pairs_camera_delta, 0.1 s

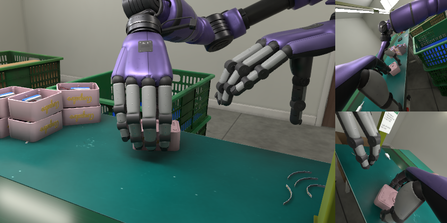R -22 46 737, 3 94 33, 4 33 -94, 102, tips 26 18 218, 37 145 220, 7 146 220, -22 147 213, -48 150 191. L 228 -16 725, -31 90 30, 95 28 15, 168, tips 26 19 216, 37 -182 218, 7 -183 219, -22 -184 213, -49 -181 180. Camera 1075, 4 -94 -33

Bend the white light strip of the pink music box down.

R: position x=-7 y=+0 z=-1 grip=+1 thumb thumb_x=+0 thumb_y=+0 thumb_z=+0 index index_x=+0 index_y=+0 index_z=+0 middle middle_x=+0 middle_y=+0 middle_z=+0 ring ring_x=+0 ring_y=+0 ring_z=+0 little little_x=+0 little_y=+1 little_z=+0
